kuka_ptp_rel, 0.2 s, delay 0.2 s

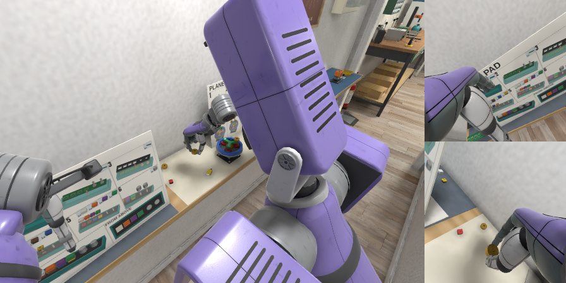R joints 125 59 -94 126 65 -68 57, 487 -149 1016, -1 0 -100, 96 27 -1, 11, tips 15 28 124, 16 63 126, 7 45 63, -11 42 56. L joints 38 102 23 129 96 -81 43, 391 308 1173, 0 0 -100, -100 0 0, 96, tips 15 12 123, 21 -106 124, 4 -106 125, -13 -107 122. Torso joints 423. Base. Camera 33 302 1544, 50 -62 -61, -76 -65 3

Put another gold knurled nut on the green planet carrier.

R: PTP_REL {A1 -1.87, A2 4.10, A3 2.11, A4 -5.76, A5 17.22, A6 1.50, A7 -30.64}
R: GRIP(0.0)
